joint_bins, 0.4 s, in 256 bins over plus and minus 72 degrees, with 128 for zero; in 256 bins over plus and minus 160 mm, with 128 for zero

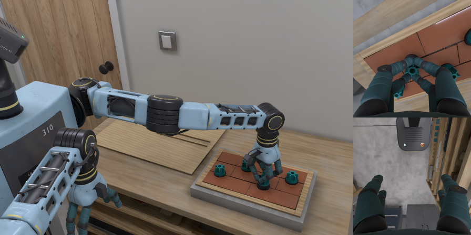R joints 92 23 -80 128 98 -97 15, 284 -21 211, 0 0 -100, 0 100 0, 112, tips 19 -66 131, 19 66 131, -19 66 131, -19 -66 131. L joints 94 -8 111 57 -105 -75 -72, 571 423 91, 0 0 -100, -90 43 0, 0, tips 19 10 129, 19 -4 129, -19 -8 129, -19 6 130. Torso joints 747. Base. Camera 770 -417 832, -44 73 -52, 88 47 -7

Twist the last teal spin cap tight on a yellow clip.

128 128 129 128 129 128 128 255 128 128 128 128 128 128 128 128 128 128 128 128 132 130 135 128 121 131 43 0 128 128 128 128 128 128 128 128 128 128 128 128 125 128 128 128
